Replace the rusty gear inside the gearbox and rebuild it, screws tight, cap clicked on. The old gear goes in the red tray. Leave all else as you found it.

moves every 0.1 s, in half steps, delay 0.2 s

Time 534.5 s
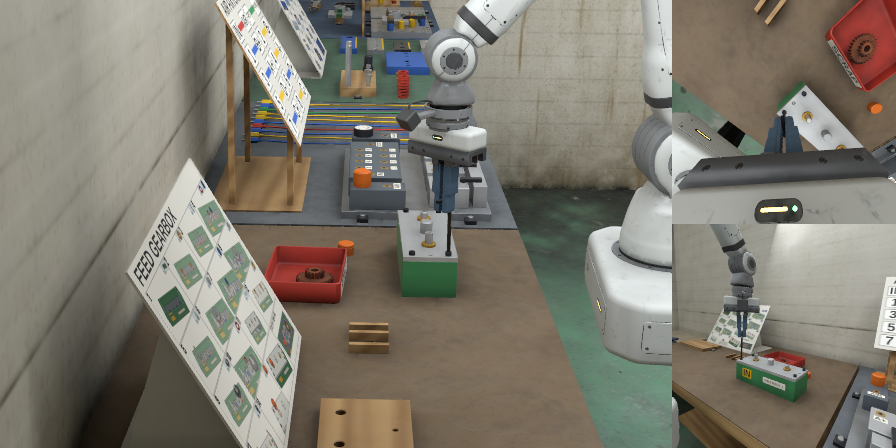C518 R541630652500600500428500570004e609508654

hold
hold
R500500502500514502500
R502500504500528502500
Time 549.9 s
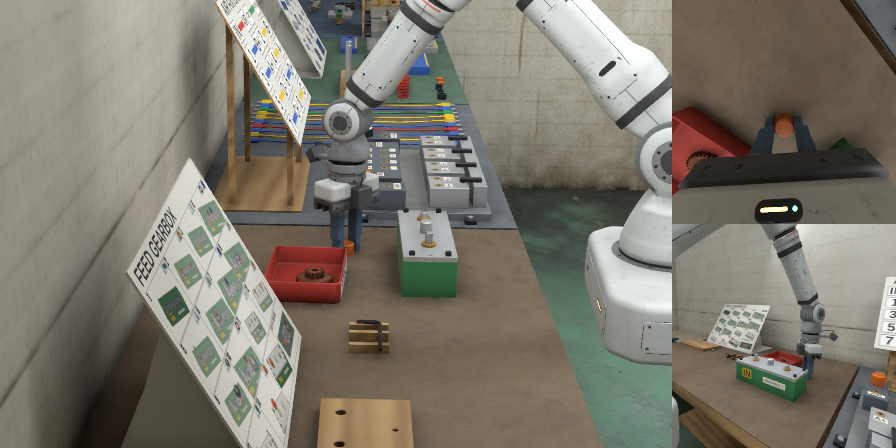C518 R505665701500600500572500570027e561536679

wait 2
R502486500
R502472500
R504458496500498500500
R508450490500494500500
R522444474500488500500
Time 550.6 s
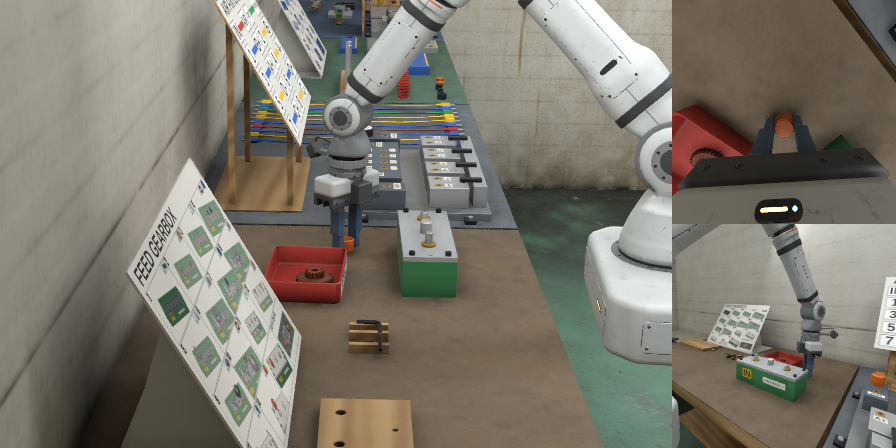C518 R506661701500600500572500570027e564532678

R538442458500482500500
R551442444500480500500
R561444435500480498500
R565452431500480498500
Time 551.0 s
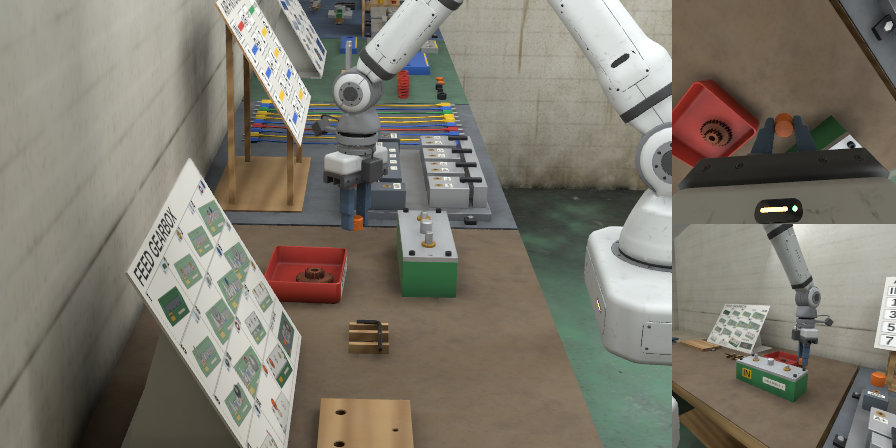C518 R512649694499600500564500577027e576523671

R565460429500478498500
R565474431498478500500
R563488433498480500500
R555500440500480498500
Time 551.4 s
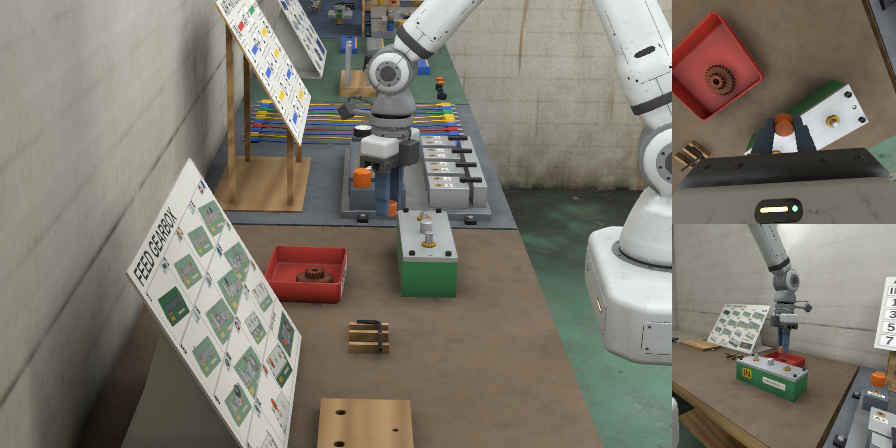C518 R525639679500600501551500586027e591514662

R544506452500480498500
R526510470498486500500
R512510484498492500500
R506506494
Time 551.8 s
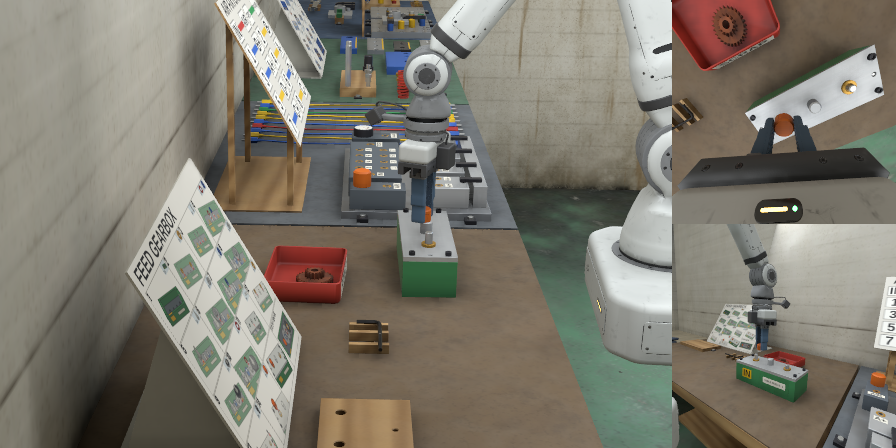C518 R536639667500600501538500593027e598511658

hold
hold
hold
hold
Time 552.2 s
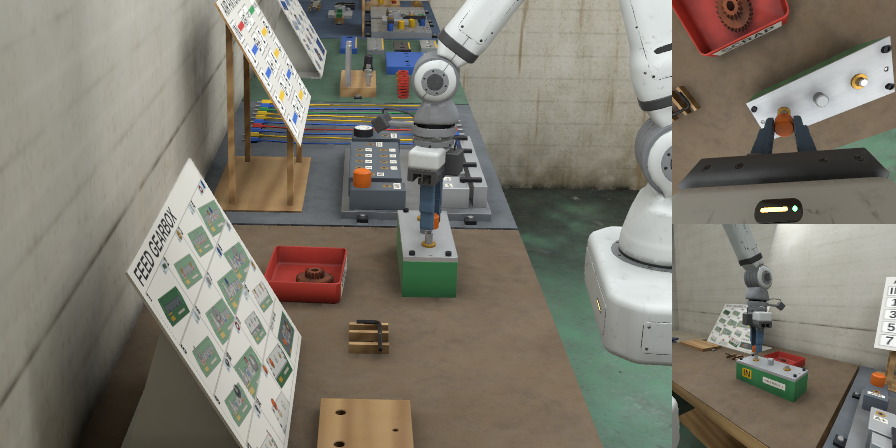C518 R538640666500600500536500593027e598511658

R500502500
R500506500
R500510500
R500514500
R502512500
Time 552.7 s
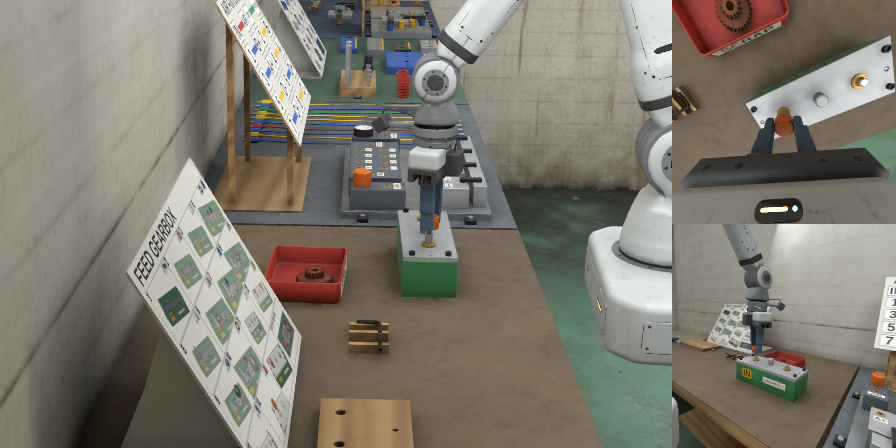C518 R538641666500600500536500593027e596512658

R502510500
R500510500
R502514500
R500512500
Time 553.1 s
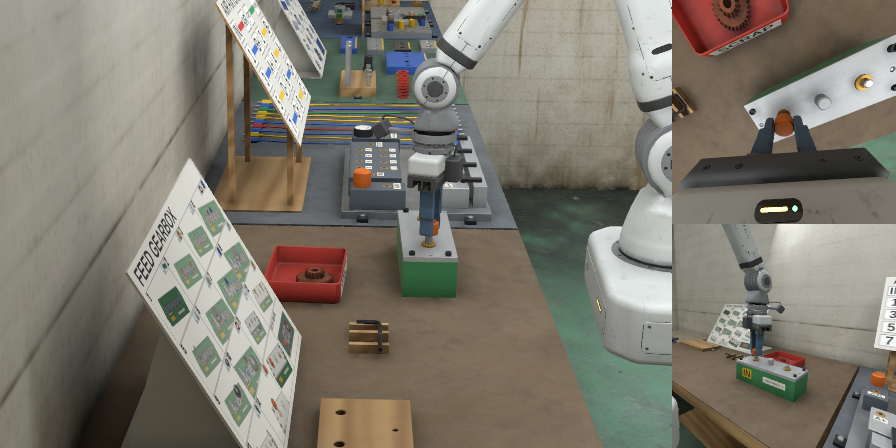C518 R538643666500600500536500593027e594512658

R500506500
R500506500
R502506500
R502508500
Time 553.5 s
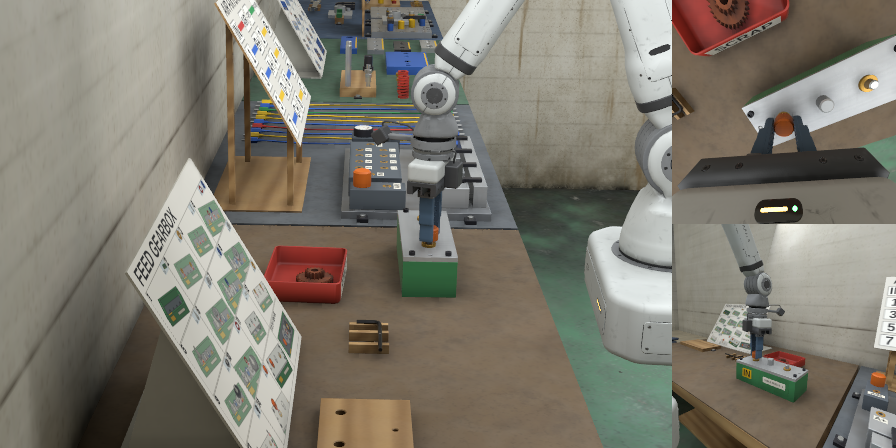C518 R538646666500600500536500593027e593513659

R502510500
R502512500
R502512500
hold
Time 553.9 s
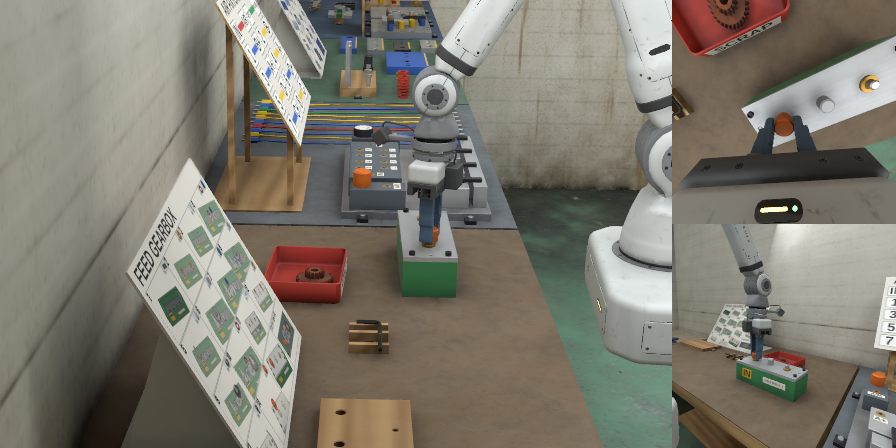C518 R538646666500600500536500593027e593513659

hold
R502508500
R502504500
R502502500
R502498500
R502496500
R502494500
R502494500
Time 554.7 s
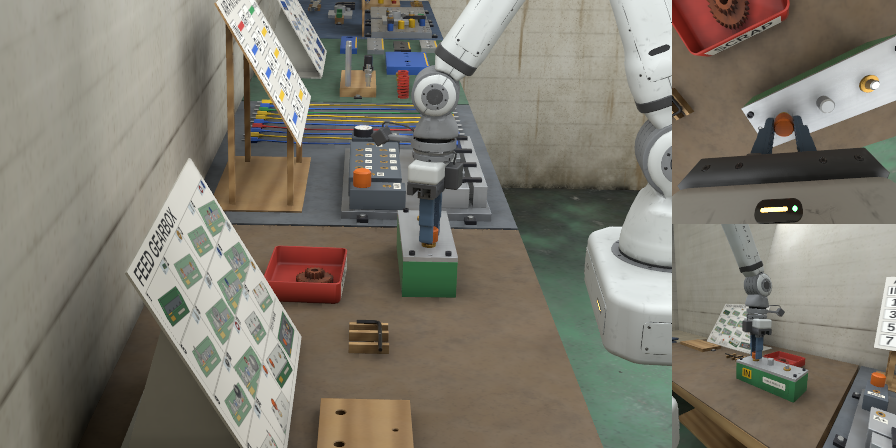C518 R538646666500600500536500593027e593513659

hold
hold
R502498500
R502500500500500500517
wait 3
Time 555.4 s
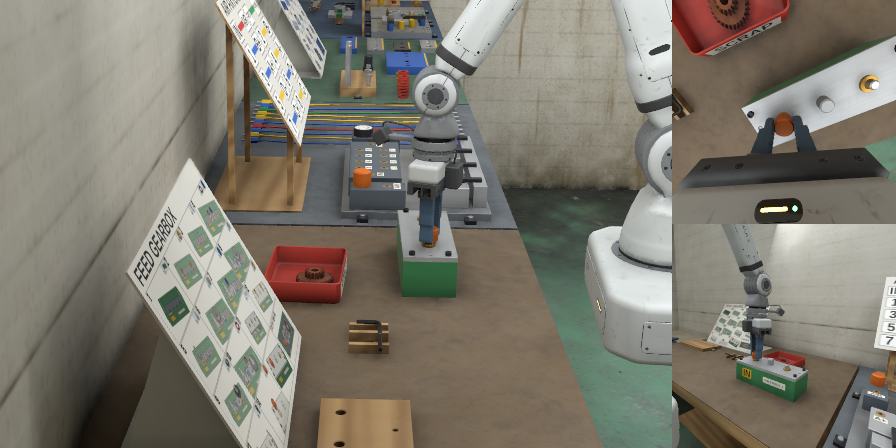C518 R538646666500600500536500593035e593513659

hold
hold
R500496500
R500488500
R502466500
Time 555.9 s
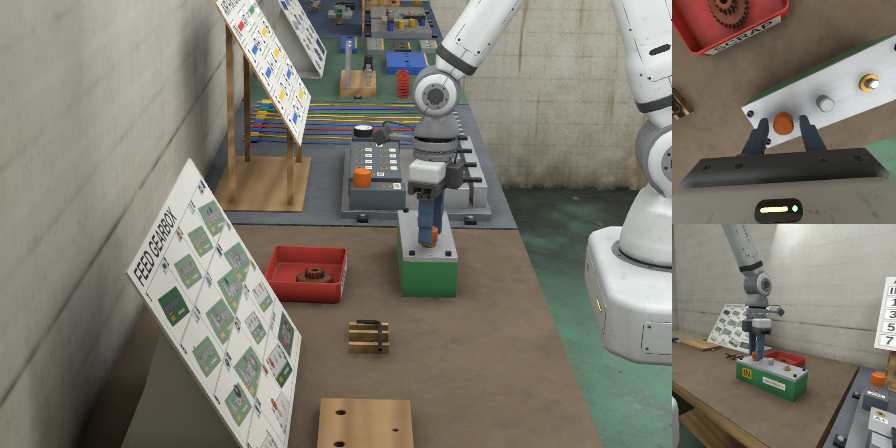C518 R538646666500600500536500593044e593513659

R506446500
R522432496
R538426494
R550428494
